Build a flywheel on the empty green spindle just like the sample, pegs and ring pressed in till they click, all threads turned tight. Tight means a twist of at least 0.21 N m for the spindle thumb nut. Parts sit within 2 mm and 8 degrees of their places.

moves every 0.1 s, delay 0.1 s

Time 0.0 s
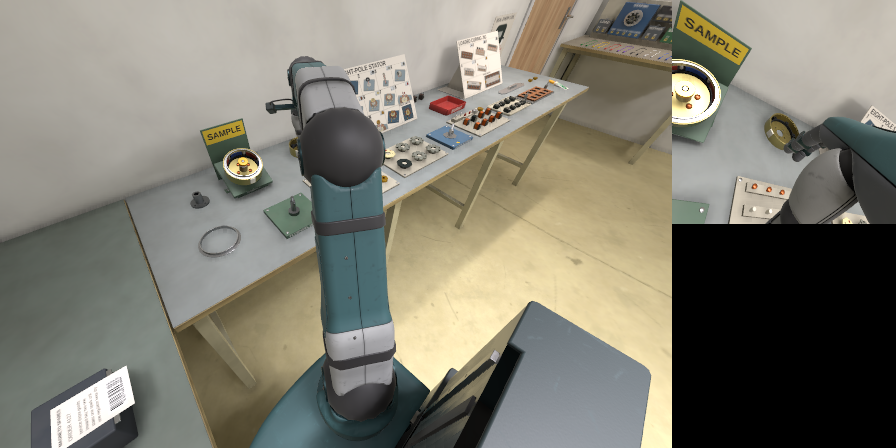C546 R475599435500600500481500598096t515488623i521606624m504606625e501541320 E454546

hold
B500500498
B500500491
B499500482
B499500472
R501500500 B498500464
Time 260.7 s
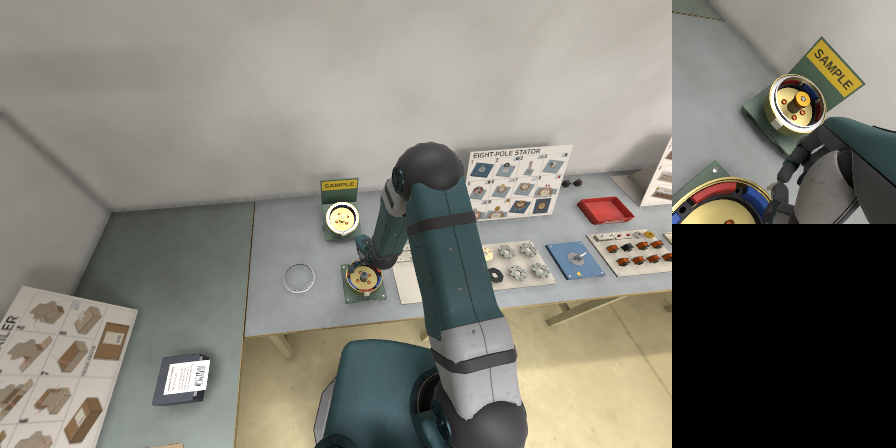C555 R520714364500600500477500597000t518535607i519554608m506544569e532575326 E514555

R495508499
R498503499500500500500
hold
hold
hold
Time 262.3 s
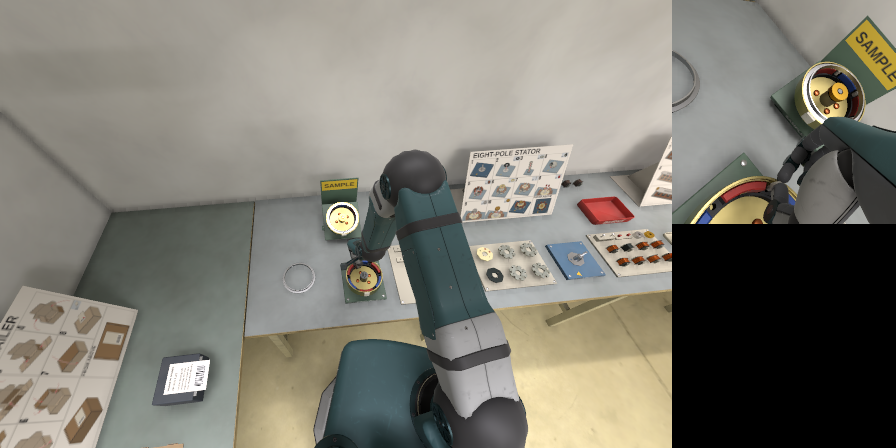C555 R517721364506599484474517595000t518535607i519554608m506544569e530578327 E514555

hold
hold
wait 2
R500502499
R500503499
R500503500
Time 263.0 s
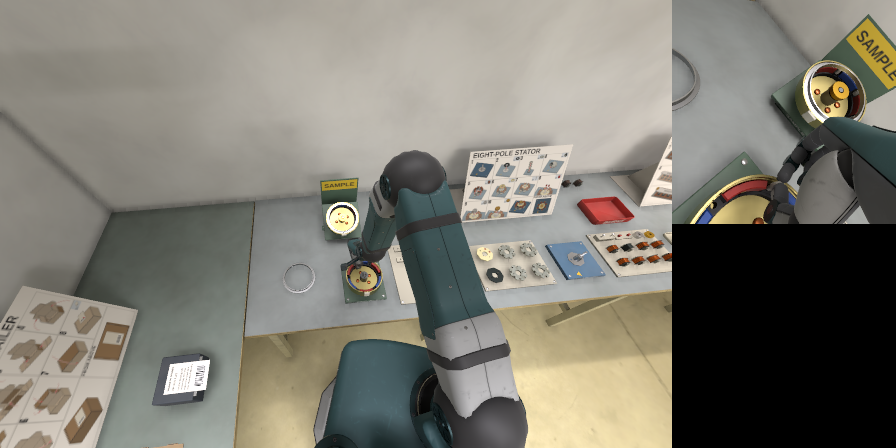C555 R518722363506599484474517595000t518535607i519554608m506544569e530579327 E514555

R500503500
hold
hold
hold
R501500501
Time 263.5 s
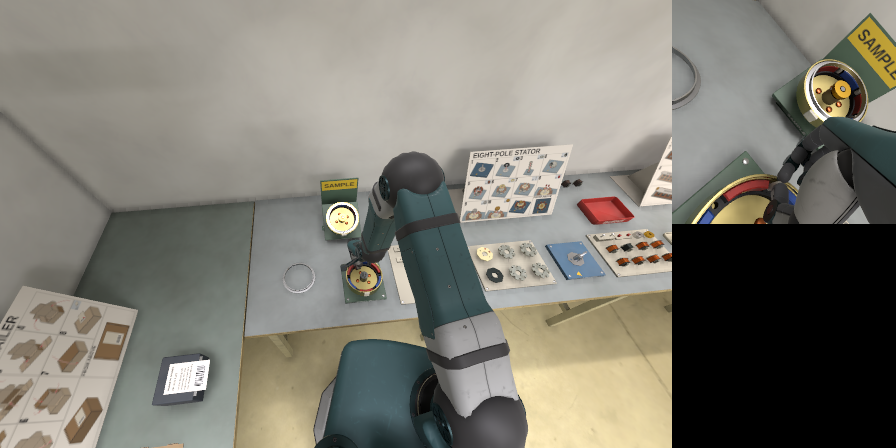C555 R517722364505599484474517595000t518535607i519554608m506544569e530580327 E514555

R501499501
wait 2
R501499500500500500500
hold
R500500500
hold
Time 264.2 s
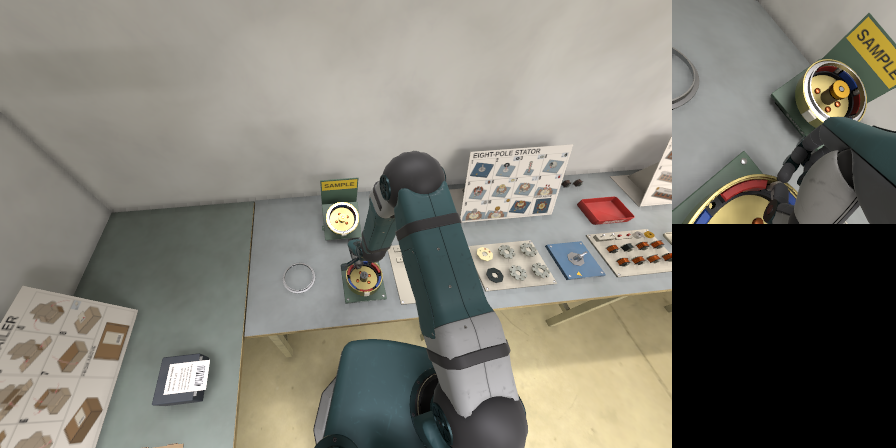C555 R518722364506599484474517595000t518535607i519554608m506544569e530579327 E514555

hold
R500501500
R500502500
R500502500
R500502500
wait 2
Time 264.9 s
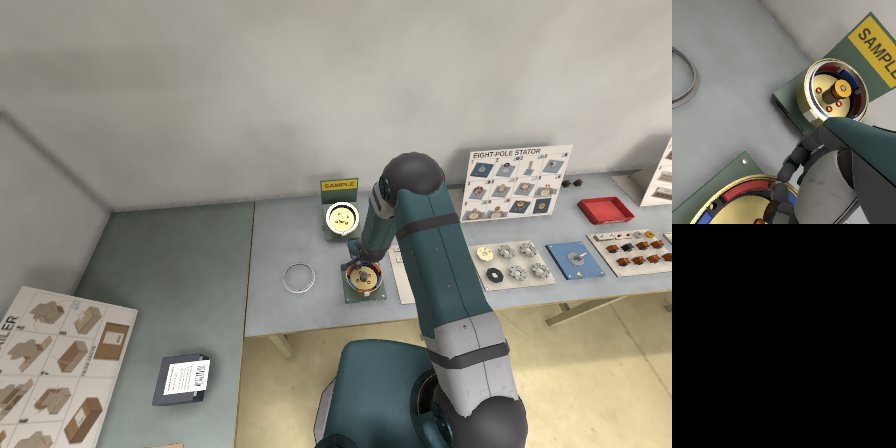C555 R518723364506599484474517595000t518535607i519554608m506544569e530580327 E514555

hold
hold
R500501501
hold
Rt500501500i500498499
Ri500499500
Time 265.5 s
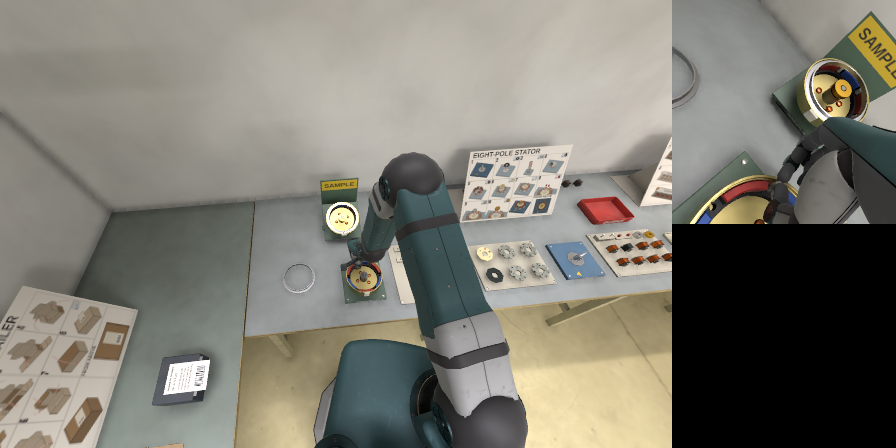C555 R518723364506599484474517595000t518535607i519554608m506544569e530580327 E514555

R500500499t500499500i500501500
Rt500496501i500504500
Rt500495500i500505500
hold
hold
